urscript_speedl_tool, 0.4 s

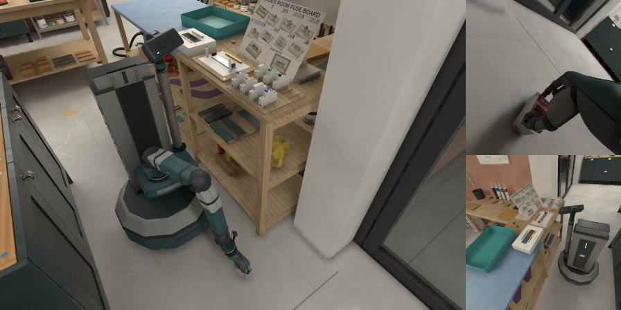R 6 1426 646, 0 100 0, 76 0 -65, 39, tips 16 8 125, 15 81 126, 6 44 71. Base. Camera 1486, -2 68 73, 100 3 0

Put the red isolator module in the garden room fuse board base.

speedl(in_tool([-0.006, -0.005, 0.008, 0.00, 0.00, 0.00]), a=5)
rq_move(161)
set_thumb([-0.003, 0.009, 0.000])
set_index([0.000, -0.004, 0.000])
set_middle([0.000, 0.000, 0.003])
set_base([0.000, 0.000, 0.000])
